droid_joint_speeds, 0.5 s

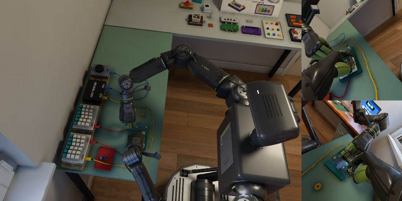R joints 90 43 -104 77 134 -67 -82, 494 -171 50, -2 4 -100, -22 97 5, 5, tips 13 37 124, 23 59 125, 5 55 123, -10 40 59, -21 40 54. L joints 46 11 -49 91 67 -75 -33, 440 -76 12, 0 -11 -99, -4 99 -11, 0, tips 33 -78 94, 29 -109 121, 6 -40 64, -10 -38 59, -22 -38 55. Torso joints 400. Base. Camera 378 390 1140, 3 -55 -84, -99 -12 4

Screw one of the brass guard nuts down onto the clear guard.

[0.48, 0.27, -0.63, 0.78, -0.81, 1.17, 1.96, 1.00, 0.001, -0.008, 0.004, 0.001, 0.005, -0.001, 0.001, 0.001, 0.003, -0.002, 0.002, -0.004, -0.001, 0.002, -0.004, 0.00, 0.00, 0.01, 0.00, 0.00, -0.01, -0.01, 1.00, 0.000, 0.000, 0.000, 0.000, 0.000, 0.000, 0.000, 0.000, 0.000, 0.000, 0.000, 0.000, 0.000, 0.000, 0.000, -0.001, 0.000, 0.000, 0.000]
